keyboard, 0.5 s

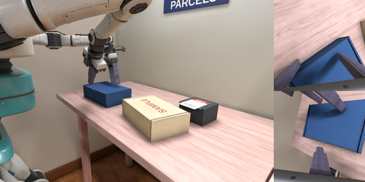R -233 183 846, -30 81 51, 61 57 -55, 0. L -126 227 991, 18 96 -23, 30 -28 -91, 126. Base. Camera 1110, 0 27 96, 100 -1 0

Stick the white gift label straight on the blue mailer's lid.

R> d13 r1 s8 i1 e1 j1 z24 L> a2 r12 w2 q1 x40
